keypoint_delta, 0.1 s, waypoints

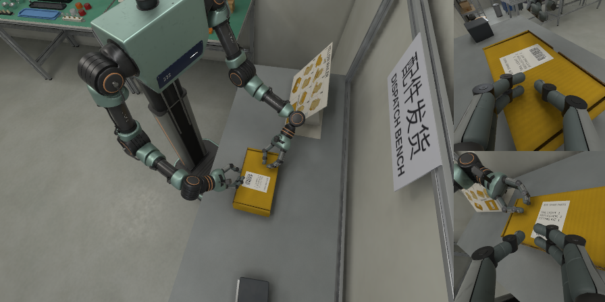R -28 912 374, 73 54 41, 13 49 -86, 13, tips 0 -15 146, 12 14 147, -12 15 147. L 102 968 448, -56 51 -66, -68 18 71, 14, tips 0 16 146, 12 -14 146, -12 -15 147. Base. Camera 1076, -8 88 47, 100 9 0

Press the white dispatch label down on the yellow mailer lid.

R514503475479502524505486516t500501500i500500500m500501499 L502510504497501503503499497t500500500i500500501m500500500 B500501500
